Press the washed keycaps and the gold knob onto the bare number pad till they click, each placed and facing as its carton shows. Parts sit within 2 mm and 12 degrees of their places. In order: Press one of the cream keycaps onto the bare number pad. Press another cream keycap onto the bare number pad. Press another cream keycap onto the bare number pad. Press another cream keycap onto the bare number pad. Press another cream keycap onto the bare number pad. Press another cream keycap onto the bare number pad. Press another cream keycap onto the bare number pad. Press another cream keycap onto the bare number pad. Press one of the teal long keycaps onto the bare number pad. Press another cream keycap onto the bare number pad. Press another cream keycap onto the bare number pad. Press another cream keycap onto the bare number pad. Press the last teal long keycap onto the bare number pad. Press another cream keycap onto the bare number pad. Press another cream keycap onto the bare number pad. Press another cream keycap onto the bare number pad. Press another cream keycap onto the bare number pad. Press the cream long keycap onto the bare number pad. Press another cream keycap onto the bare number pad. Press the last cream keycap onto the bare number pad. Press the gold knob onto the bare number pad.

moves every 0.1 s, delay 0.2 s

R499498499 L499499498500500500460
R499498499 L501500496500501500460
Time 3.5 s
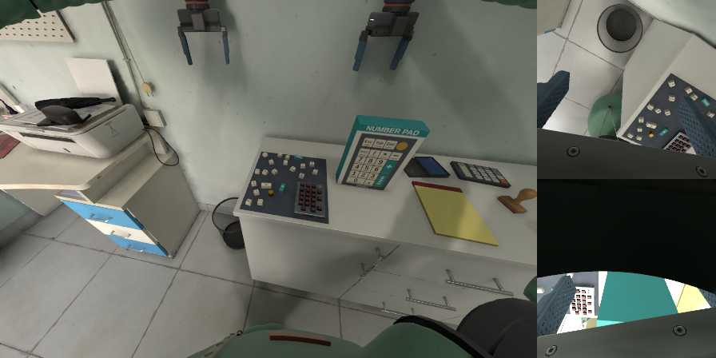C545 R582537409500600500599500511110e662502312 L451536423500600500599500511110e369500327

L504503493501502500460
L509508486501503500460
L515514478502505500460
L523522469503508500476
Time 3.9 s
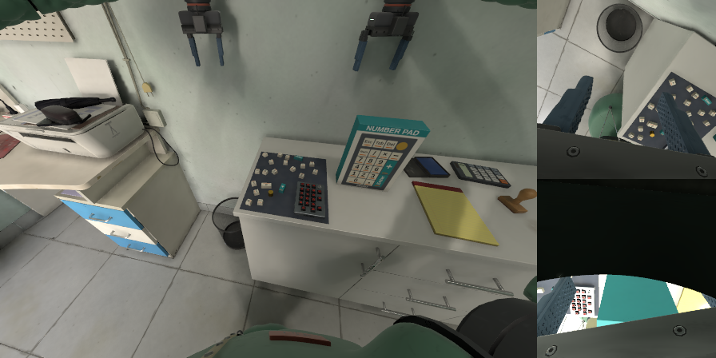C545 R582537409500600500599500511110e662502312 L452537421500600501600500509056e368500327

L529528462503510500500e496510502
L533532457503511499500e497510503
L534532455504512499500
L536534453504512499500
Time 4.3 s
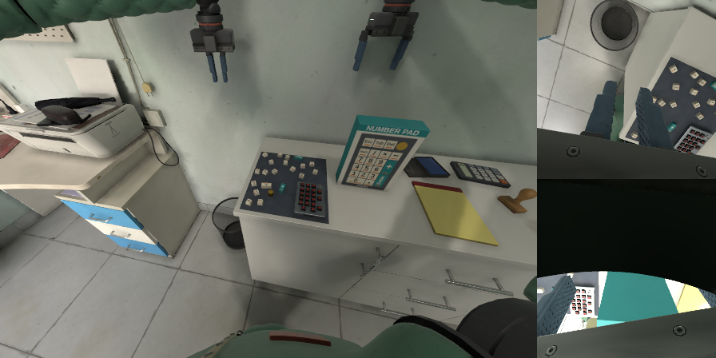C545 R582537409500600500599500511110e662502312 L462547408499600504600501498022e365502326

L535533454503512499500
L536535453503512499500e507512510
L535534454503512499500e509511511
L535533454503512499500e511511513
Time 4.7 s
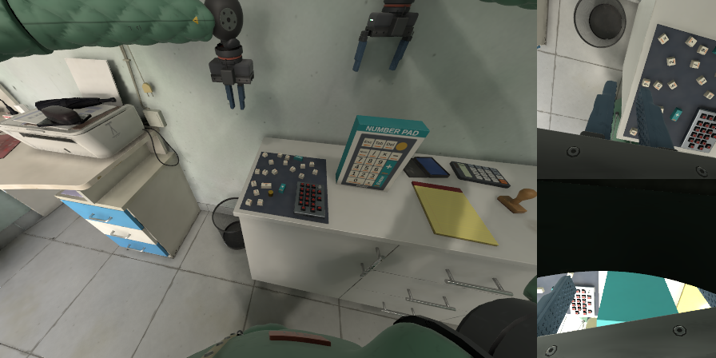C545 R582537409500600500599500511110e661503312 L477562390502599510598500480022e363506327

L536534453504512498500e514513515
L535534453504512498500e516514516
L534533454503512498500e519515518
L530528460502511498500e520513517
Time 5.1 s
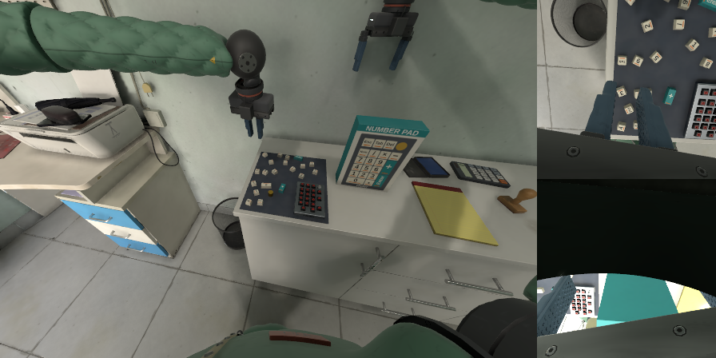C545 R582537409500600500599500511110e661502312 L492576371505599515593501464022e367509330

L525523467502509498500
L518517475502506498500
L512511483501504499500
L505505491
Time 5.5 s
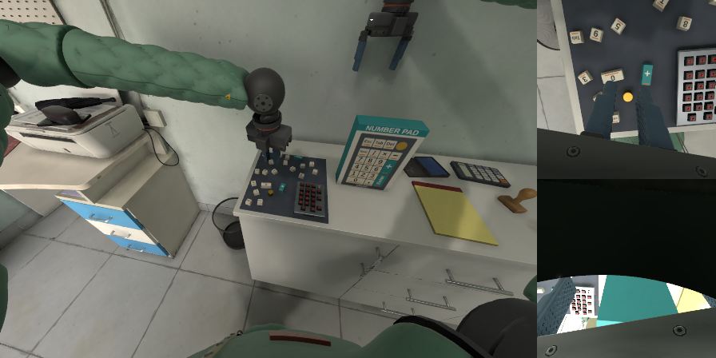C545 R582537409500600500599500511110e661502312 L504588356510598517587500451022e374512336

L502501495500501500500
hold
hold
L499499500
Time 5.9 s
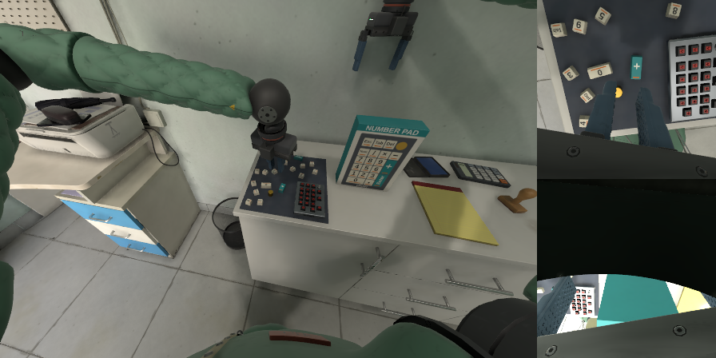C545 R582537409500600500599500511110e661502312 L506590353510598518586500449022e377514338

hold
hold
L498498499
hold
hold
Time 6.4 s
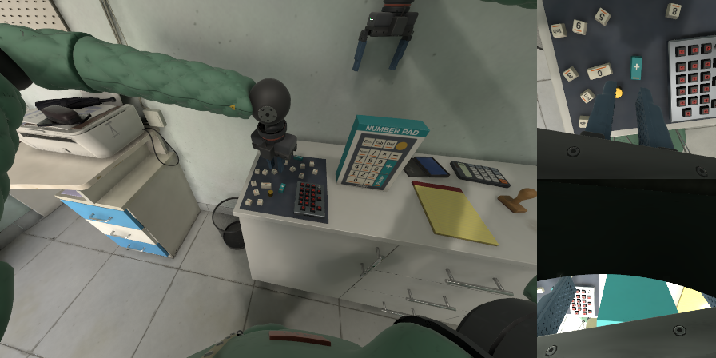C545 R582537409500600500599500511110e661502312 L506590353510598518586500449022e377514338

hold
L500500503
L501502509
L502506519
L504509528
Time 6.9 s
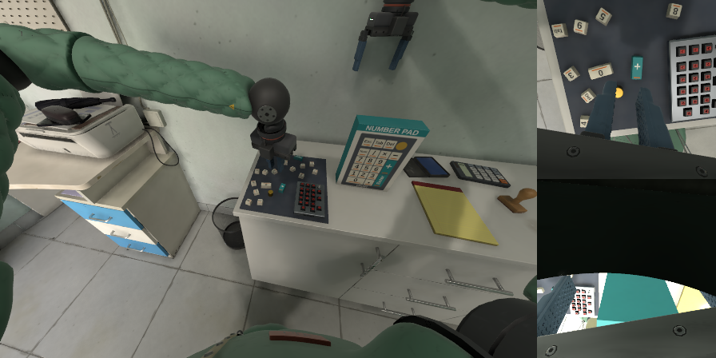C545 R582537409500600500599500511110e661502312 L506590354510598518586500449022e376514338

L505513539e510515510
L506515546e512516511
L506516551e514518512
L507517553e516520513
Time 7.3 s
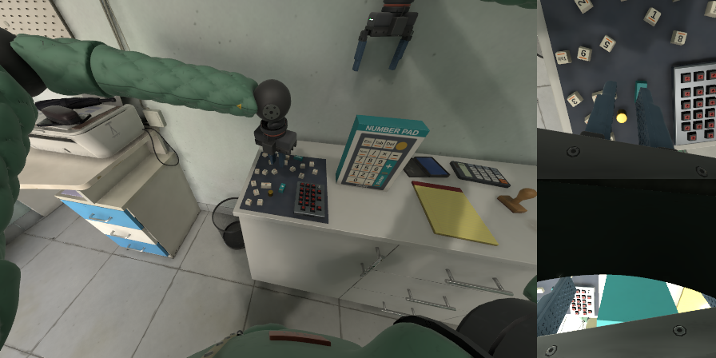C545 R582537409500600500599500511110e661502312 L508594365510598518586500449022e379518341

L507513552
L507510551
L506508544
L504510534
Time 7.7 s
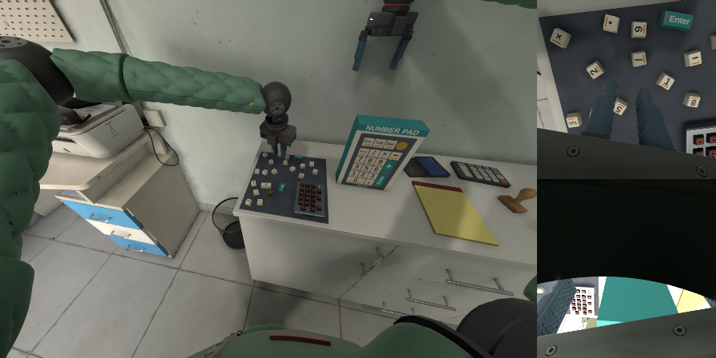C545 R582537409500600500599500511110e661502312 L511602389510598517586500449022e386525346

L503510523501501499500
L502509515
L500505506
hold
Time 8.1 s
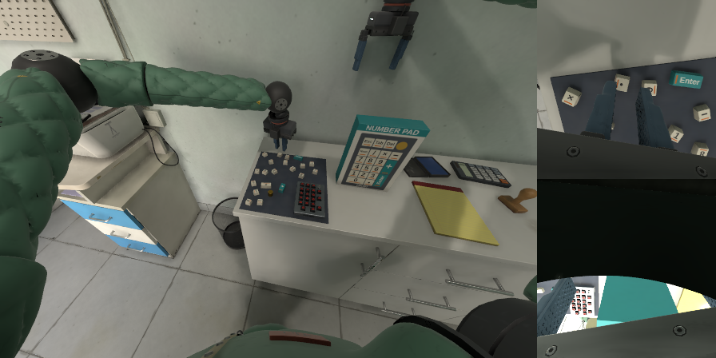C545 R582537409500600500599500511110e661502312 L513606401511598517586500449022e390529348

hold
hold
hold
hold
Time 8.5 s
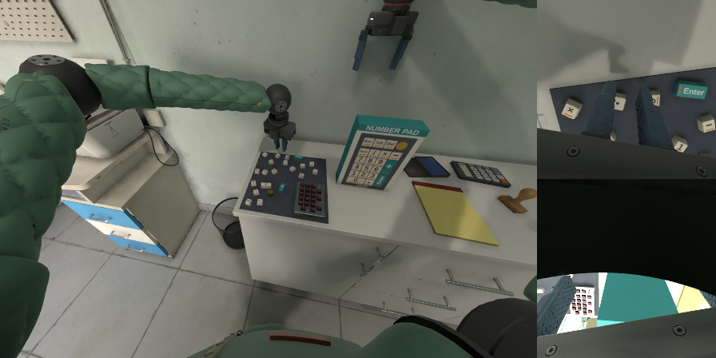C545 R582537409500600500599500511110e661502312 L513608403511598518586500448022e390531349

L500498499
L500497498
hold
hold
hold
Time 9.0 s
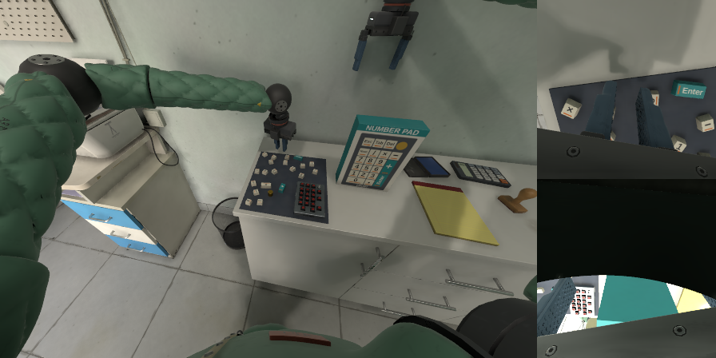C545 R582537409500600500599500511110e661502312 L513607403511598518586500448022e390530349

L496499498
L493499495
L488499492e495500498
L485498490
L486498490
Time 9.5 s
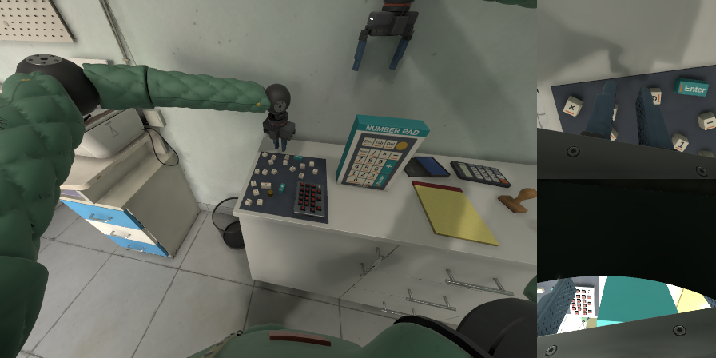C545 R582537409500600500599500511110e661502312 L512608402511598518586500448022e389531348

L490499492
L495499496
L498499498
hold
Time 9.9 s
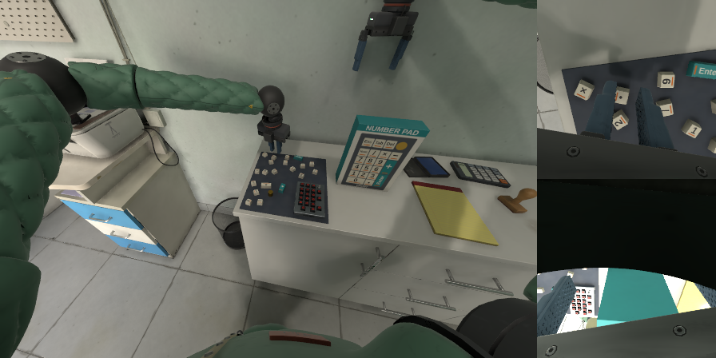C545 R582537409500600500599500511110e661502312 L507607399511598518586500448022e384529346

hold
L499506499
L499513499
L499514499
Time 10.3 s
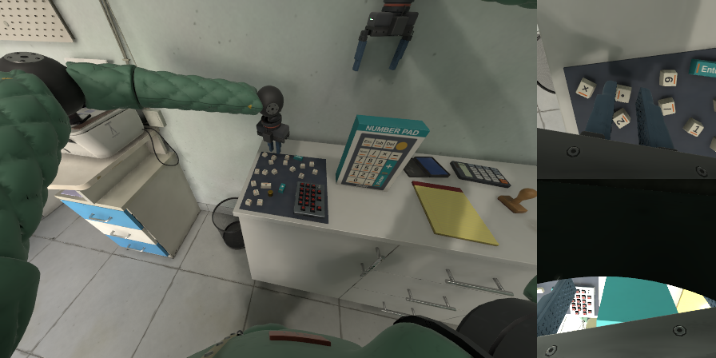C545 R582537409500600500599500511110e661502312 L507608399511598518586500448022e384529346

L499507500
hold
L500499499500500501489
hold
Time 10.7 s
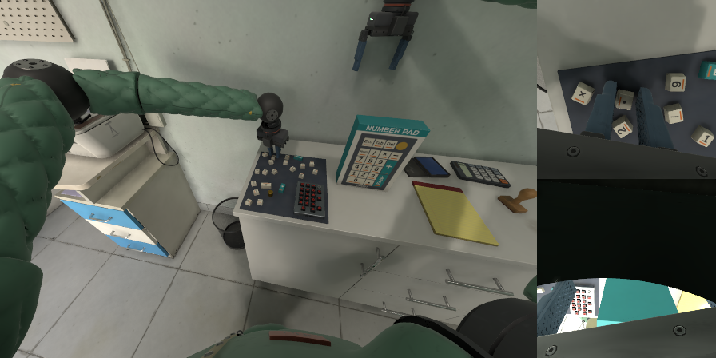C545 R582537409500600500599500511110e661502312 L507613399511598518586500448022e384532346

L500499499500500500500
hold
L499498499
L499493499500500500495
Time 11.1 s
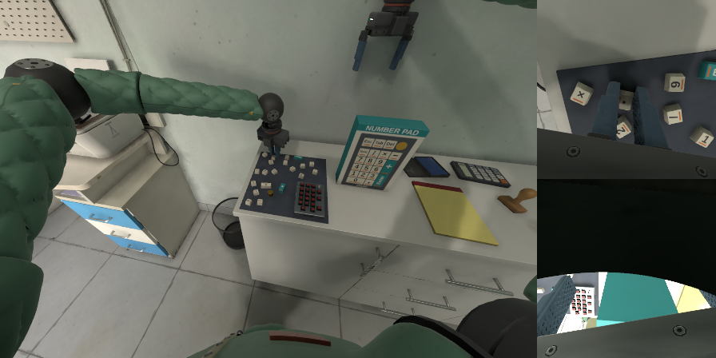C545 R582537409500600500599500511110e661502312 L507613399511598518586500448015e385532347

L499485498500499500504
L501476493500495500500
L505472484500488500500
L510478470500477500500
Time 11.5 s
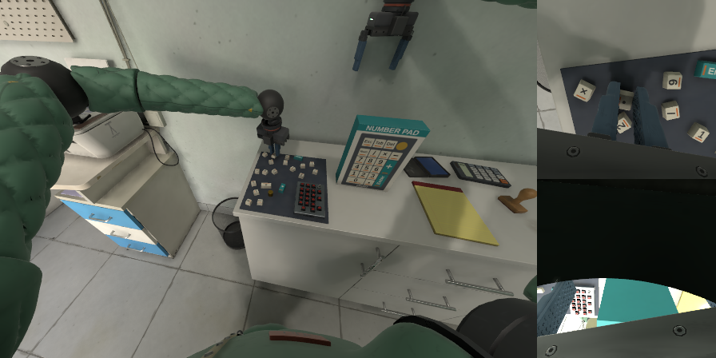C545 R582537409500600500599500511110e661502312 L507609399510598518586500449015e384531346

L514487457500466500500e520480504
L517495449500459500500
L517497448500458500500
L517499446500457500500
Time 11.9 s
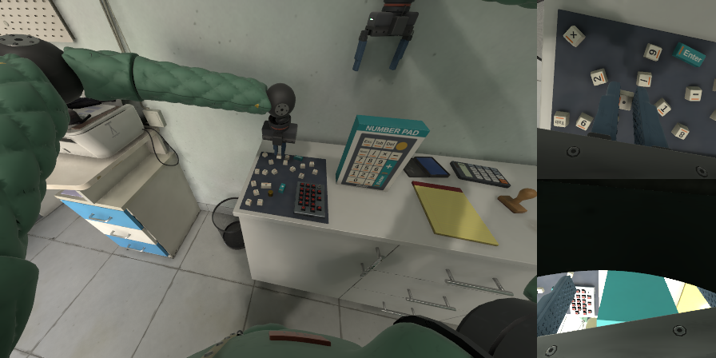C545 R582537409500600500599500511110e661502312 L511602385503598521599500484015e388523346

L518498445500456500500
L519498443500455500500e540490509
L519499441500454500500e541491508
L519499439499453500500e541493507
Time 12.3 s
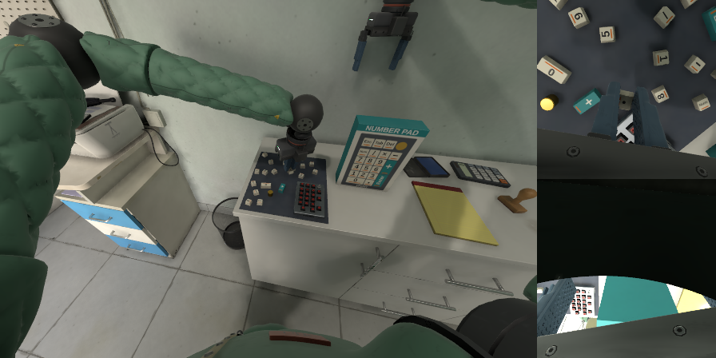C545 R582537409500600500599500511110e661502312 L519602363491598519590500544015e400516349

L519499441499454500500e540496507
L518499445500458500500e536497506
L514500457500467500500e528500504
L509501471500478499500
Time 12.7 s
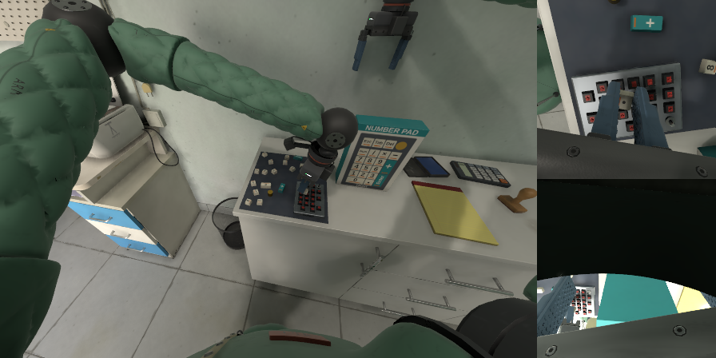C545 R581538409500600500599500511110e660502312 L528602337480598508540500592015e420511352

L504500487500489499500
L501499494
L500499498
hold
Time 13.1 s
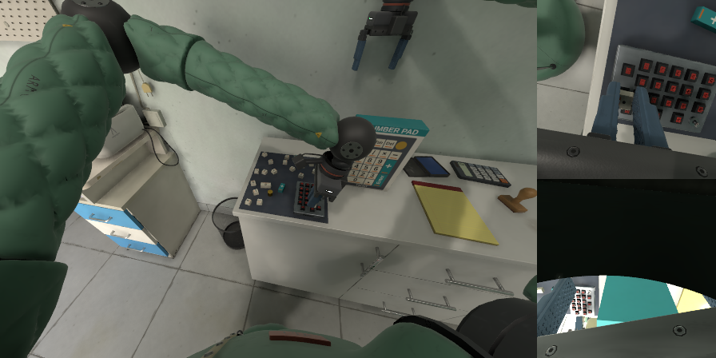C545 R581537409500600500599500511110e660502313 L530602330480598504520500598015e424510352

L500499500500500500500
hold
L499501499
L499507499
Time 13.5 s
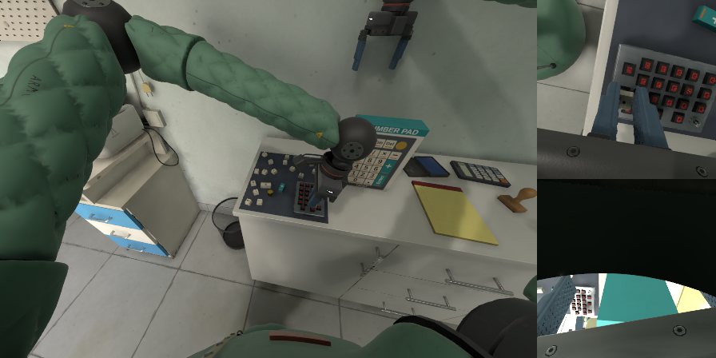C545 R581537409500600500599500511110e660502312 L531603330480598504519500598015e425510352

L500512499
L500510499
L499505499
hold
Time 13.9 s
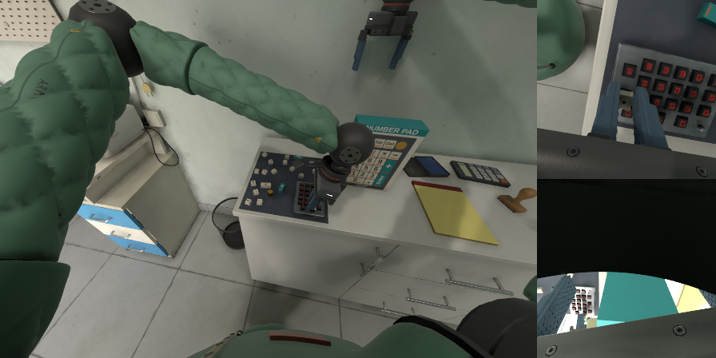C545 R581537409500600500599500511110e660502312 L531606330480598504520500598015e425512353

L499499499500500500510
L499499499500500500504
hold
hold
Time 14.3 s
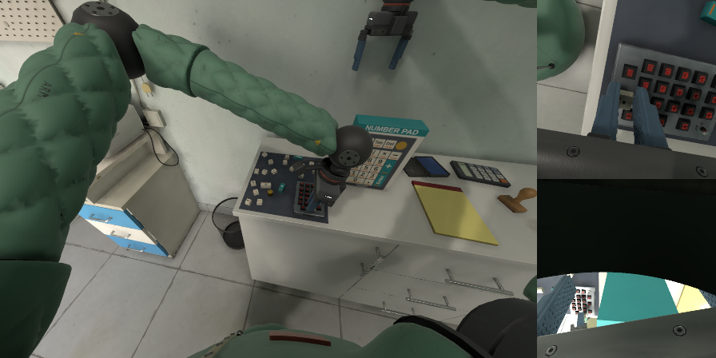C545 R581537409500600500599500511110e660502312 L531607330480598504520500598017e426512353

L499497499
L499493499
L499491499500500500488
L500493499
hold
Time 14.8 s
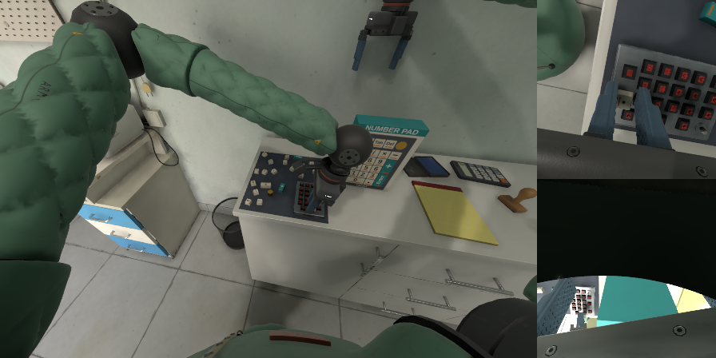C545 R581537409500600500599500511110e660502312 L530606330480598504520500598019e425512353

hold
L499501499
L499505499
L499510498
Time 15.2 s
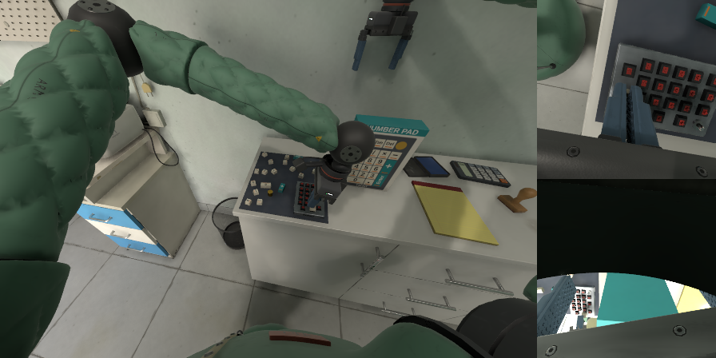C545 R581537409500600500599500511110e660502312 L531605330479598504520500598004e425511353

L499515499
L499518499
L499518499
hold
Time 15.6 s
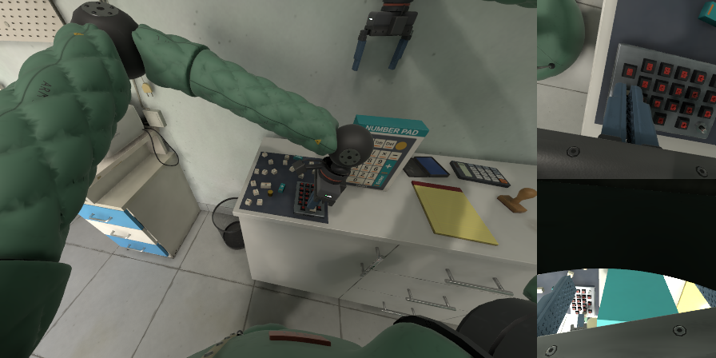C545 R581537409500600500599500511110e660502313 L531607330480598504520500598004e426513354

hold
hold
L499505499
L498493499500500500518
